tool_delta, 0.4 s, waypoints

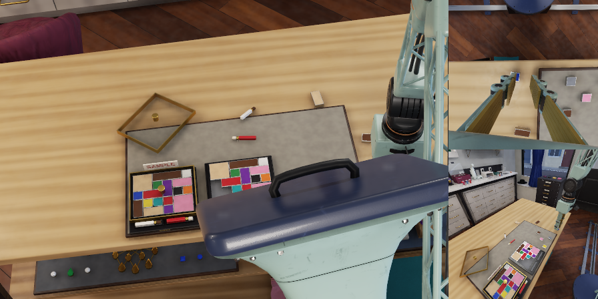R 286 1444 923, -2 100 0, -100 -2 7, 36. Base. Camera 2301, -7 80 59, 100 8 0

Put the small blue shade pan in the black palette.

R499476512502500501500 B500500500
